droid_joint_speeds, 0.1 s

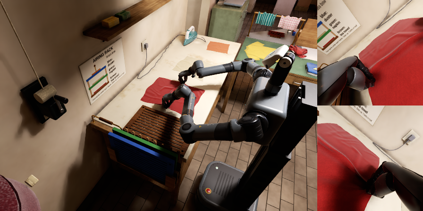R joints 32 70 -45 101 48 -48 42, 637 -339 867, 3 1 -100, 100 4 3, 0, tips 14 40 124, 23 45 123, 6 48 125, -13 48 121. L joints 60 26 -71 90 27 -78 82, 620 -45 867, 2 0 -100, -100 -4 -2, 0, tips 15 -42 124, 24 -48 124, 6 -47 125, -13 -48 121. Torso joints 632. Base. Camera 169 935 1885, 35 -64 -69, -88 -48 0

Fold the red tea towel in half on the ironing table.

[0.08, 0.04, 0.01, 0.03, 0.15, -0.12, -0.06, 1.00, 0.000, 0.000, 0.000, 0.000, 0.000, 0.000, 0.000, 0.000, 0.000, 0.000, 0.000, 0.000, 0.03, 0.02, 0.06, 0.07, 0.09, -0.09, -0.05, 1.00, 0.000, 0.000, 0.000, 0.000, 0.000, 0.000, 0.000, 0.000, 0.000, 0.000, 0.000, 0.000, 0.001, 0.000, 0.000, 0.00]
